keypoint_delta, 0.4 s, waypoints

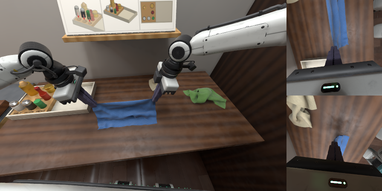R 58 388 322, -21 98 8, 11 10 -99, 2. L -233 390 289, 18 98 13, 11 11 -99, 2. Base. Head 3 49. Camera 1304, 0 75 66, 100 0 0

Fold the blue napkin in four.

R511466468489498489488497497 L497466467512497501513499492 B500500500 E500499
